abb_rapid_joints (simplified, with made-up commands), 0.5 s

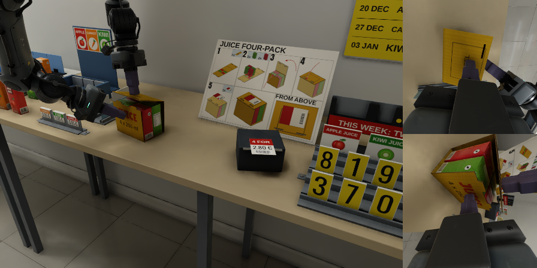R joints -25 17 -83 60 67 9 -54, 54 -78 85, 80 27 -53, 50 17 85, 0. L joints -3 23 -82 103 6 -68 30, 99 -43 148, 7 -21 -97, -73 -68 9, 0. Torso joints 774. Base. Camera 181 -948 458, 13 88 -46, 99 -14 1
T_ROB_R: MoveAbsJ [-25.2,17.0,-83.4,59.8,67.2,9.1,-54.2], v10, fine, tool0;
T_ROB_R: g_MoveTo 0.0;
T_ROB_L: MoveAbsJ [-2.9,22.5,-81.7,103.2,6.3,-67.7,29.6], v10, fine, tool0;
T_ROB_L: g_MoveTo 0.0;
Set_torso [773.9];
Set_base [0.0,0.0,0.0];

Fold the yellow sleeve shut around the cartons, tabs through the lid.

T_ROB_R: MoveAbsJ [-25.1,17.0,-83.4,59.8,67.2,9.1,-54.2], v10, fine, tool0;
T_ROB_R: g_MoveTo 1.1;
T_ROB_L: MoveAbsJ [0.0,20.1,-88.8,99.5,12.8,-67.3,29.9], v60, fine, tool0;
Set_base [-0.1,0.0,0.0];
